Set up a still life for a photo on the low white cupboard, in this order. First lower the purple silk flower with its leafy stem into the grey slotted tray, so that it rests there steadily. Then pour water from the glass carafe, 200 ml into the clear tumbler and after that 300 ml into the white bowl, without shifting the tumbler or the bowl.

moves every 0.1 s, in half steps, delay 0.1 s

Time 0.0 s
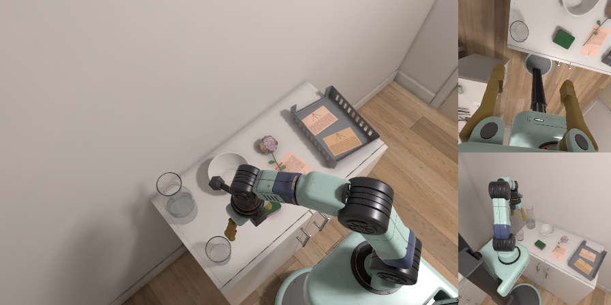C563 R498706309500600500577500564100e543631292

hold
R499502496496504501500
R497504490488510504500
R490508483479520509500
R481510476467532512500
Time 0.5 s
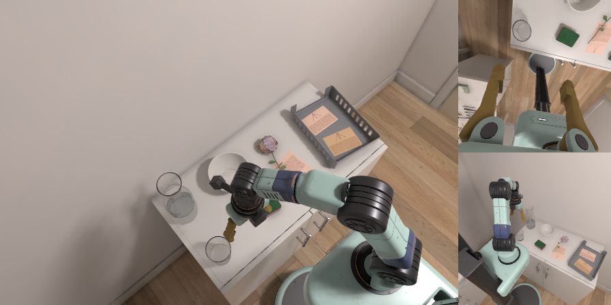C563 R497707307497600492581507558100e543631293

R473508475460540515500
R465504480458546520500
R460498489459550522500
R456490502461552523500
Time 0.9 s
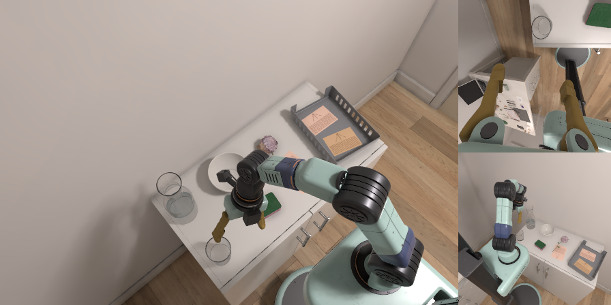C563 R490708303477592467592531522100e543633298

R454486516463554523500
R453482528465554523500
R455480542467556523500
R459480556469558522500
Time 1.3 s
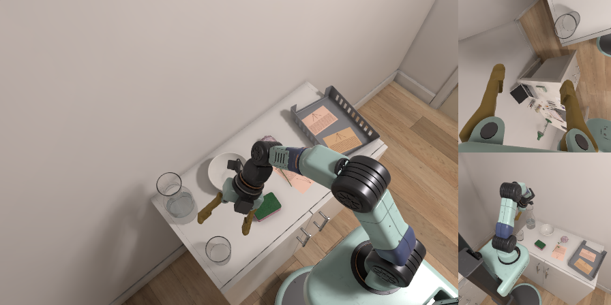C563 R480705309447575460585546475100e544634303

R465478569473558522500
R474480580474558520500
R482482589474560520500
R491484598476562519500
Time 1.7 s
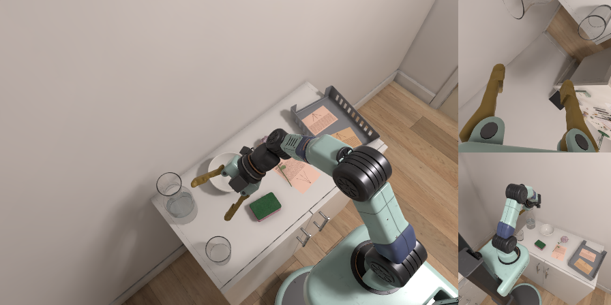C563 R474701325423558475558547433100e546636309

R504486606478564519500
R515490611478564519500
R527494613478564517500
R540498616480564515500
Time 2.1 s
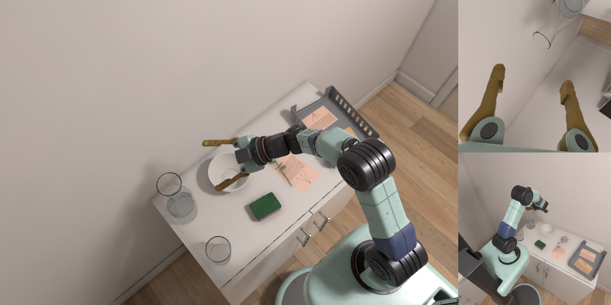C563 R477699349411545505514538409100e550638313

R554504614482562515500
R565510608481562513500
R574512603481562513500
R581516596481562513500
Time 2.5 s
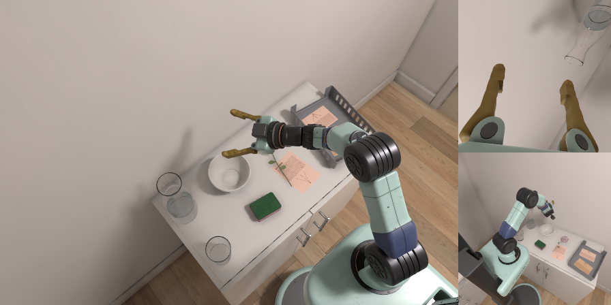C563 R491700372417540539468523408100e554640317

R590520587481560511500
R597524580483558510500
R600526569483556508500
R598528557483554508500
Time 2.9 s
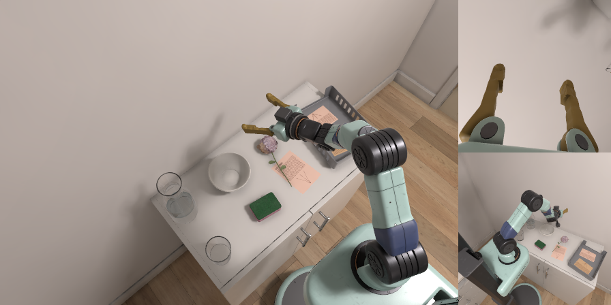C563 R511705389436541565431508428100e558641321

R582522541487544506500
R558516527492530503500
R530508514496516503500
R511502505
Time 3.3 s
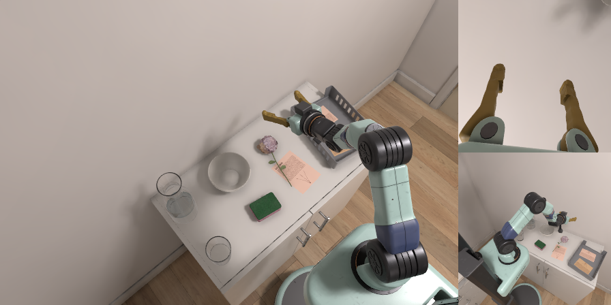C563 R524709396451544575416500445100e560642322

R500500500500502500500
hold
hold
hold
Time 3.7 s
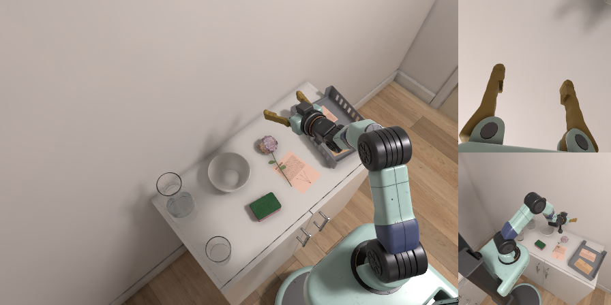C563 R524709396451544576416500446100e560642322

R500502500
R500508500e500510500
R500520500e500520498
R500530500e500530498
R500538500e500538500
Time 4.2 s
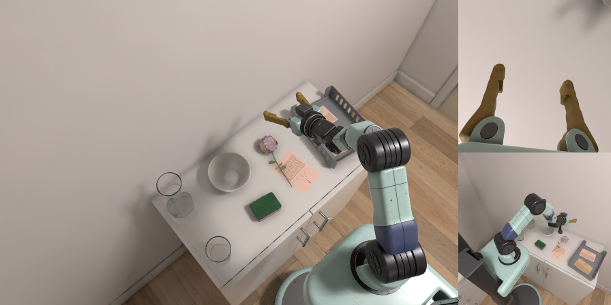C563 R524712396451544576416500446100e560646322

R500546500e500544502
R500552502e499550504
R500550502e499548504
R500546500e500542502
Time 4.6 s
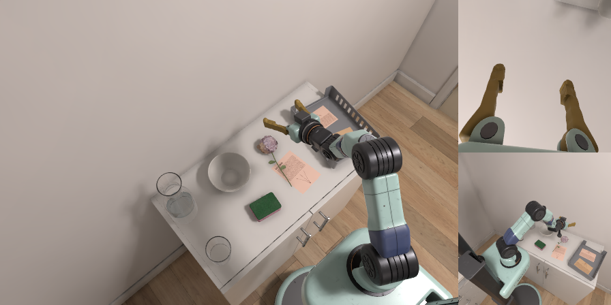C563 R524723396451544576416500446100e560656323

R500538498e500538498
R500538498e500538498
R500538500e500538498
R500542500e500542500
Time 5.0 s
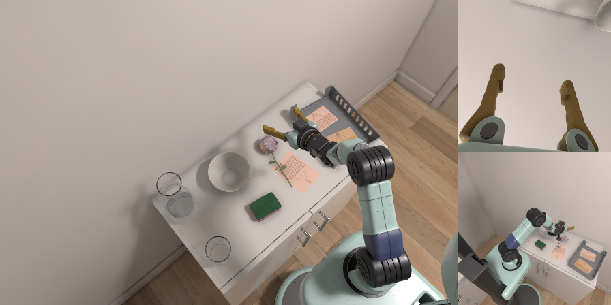C563 R524732396451544576416500446100e560665323

R500544500e500544500
R500546500e500544500
R500542500e500542500
R500542500e500540500
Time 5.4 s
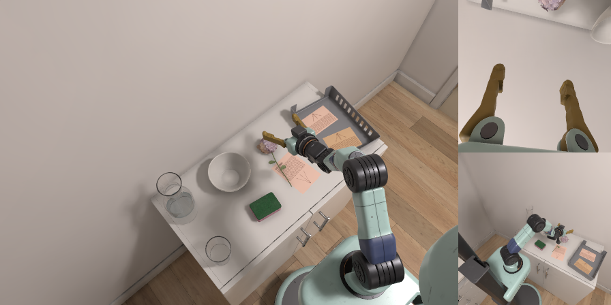C563 R524741396451544576416500446100e560674323

R502540500e500540500
R502540500e500540500
R500538500e500538498
R500538500e500538498
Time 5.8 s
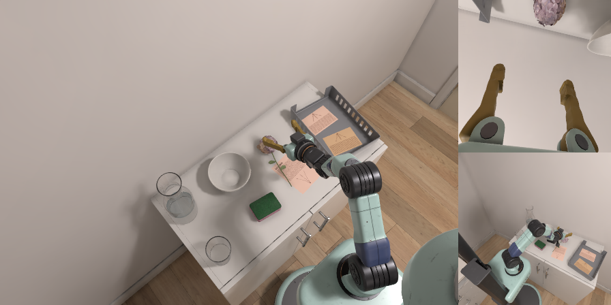C563 R525750396451544576416500446100e560683323

R500538500e500538498
R500540500e500540500
R500540500e500540500
R500540500e500540500
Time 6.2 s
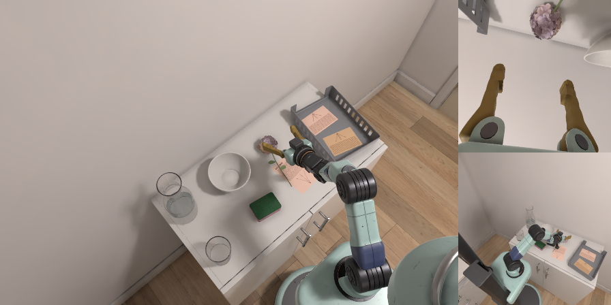C563 R524758396451544576416500446100e560692323

R500540500e500540500
R500538500e500538498
R500532500e501534494
R500522500e501526494
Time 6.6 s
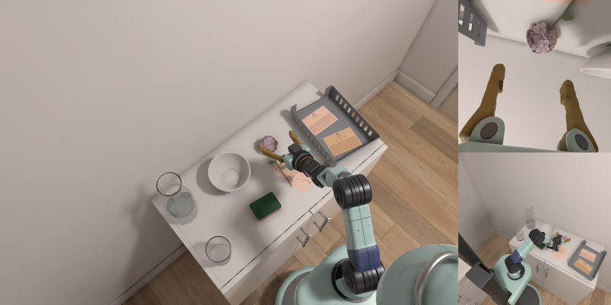C563 R524767396451544576416500446100e560700323

R500512500e501514496
hold
hold
hold
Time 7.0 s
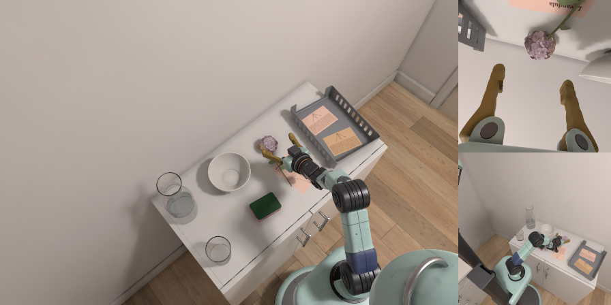C563 R524769396451544576416500446100e560702322

R495510509500500500492
R488520518
R480536529
R475548538
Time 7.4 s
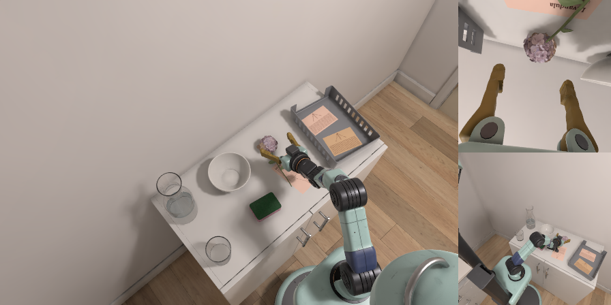C563 R522773399451544576416500446092e558706325

R477552537498502498500
R480550531
R487544522
R490536513
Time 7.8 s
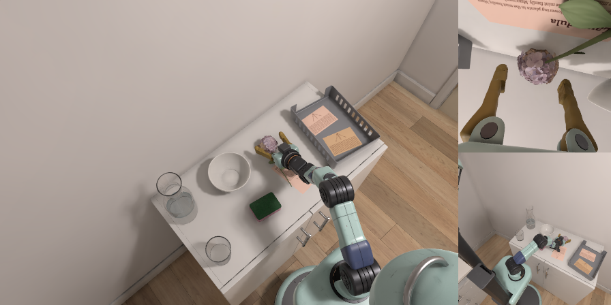C563 R518783406452545576415500447092e555717331

R495524509
R497516504
hold
hold
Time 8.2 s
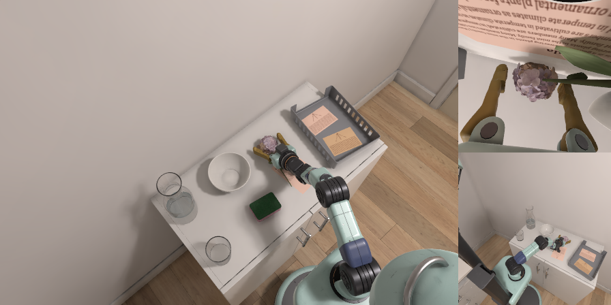C563 R517787407452545576415500447092e554721332

hold
R500500500500500500469
hold
hold
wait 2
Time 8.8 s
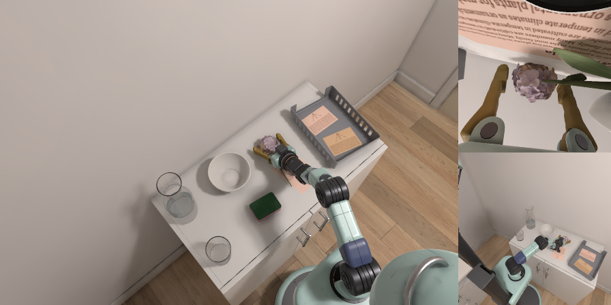C563 R517787407452545576415500447071e554721332

hold
hold
hold
hold
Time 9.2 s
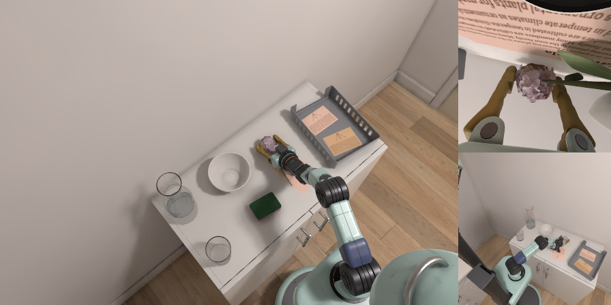C563 R517787407452545576415500447063e554721332

hold
R502488502500500500496
R504472503
R517456508500504500500
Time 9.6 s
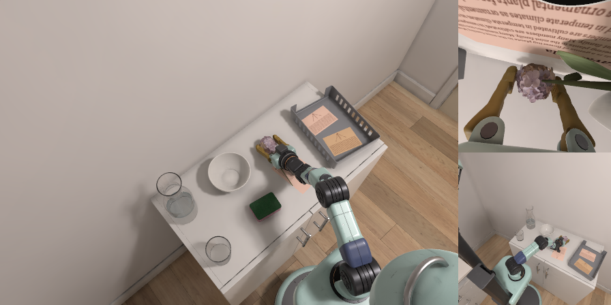C563 R517785408452545576415500447061e555719331

R534446514500508500500
R556448523500512500500
R575456532500516500500
R586462537502518500500
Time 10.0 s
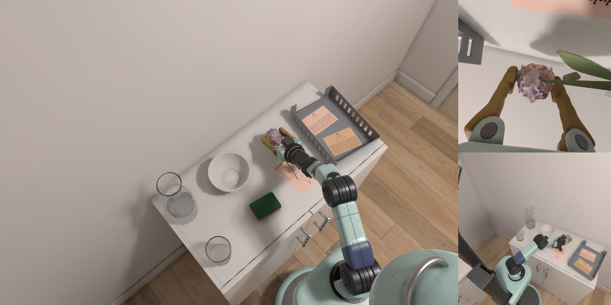C563 R526775411457545579412500452059e560712329

R588464539502520500500
R590468538500522500500
R590472538500522500500
R592480538500522500500
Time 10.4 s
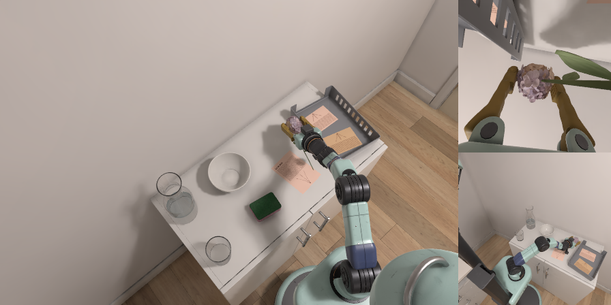C563 R545768419469545584406500466058e567710329

R594490540500522500500
R594498540502522500500
R594502540502522500500
R586504537500520500500
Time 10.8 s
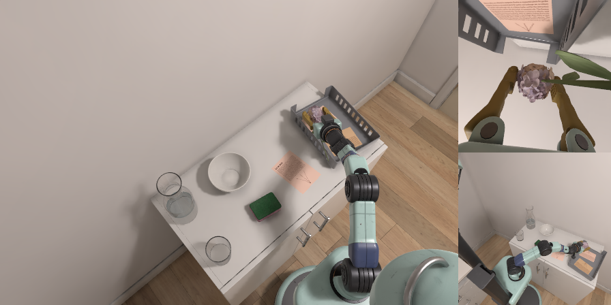C563 R565766427482544588402500480058e573715332

R573502533500518500500
R552500523500514498500
R532500514500508498500
R515500508502504500500
